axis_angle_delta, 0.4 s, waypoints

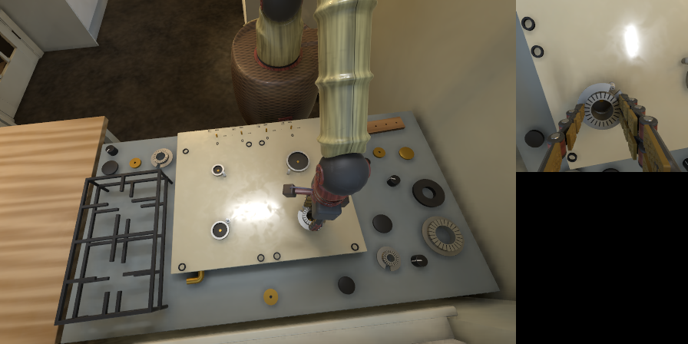R 642 -35 110, 0 0 -100, -97 25 0, 52. Base. Camera 781 -193 747, -42 5 -91, 18 98 -4

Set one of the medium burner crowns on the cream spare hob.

position: 0.1 0.1 -1.5; rotation: 0.24 0.91 -0.34 0.1; gripper: 4.3
base: 0.0 0.0 0.0
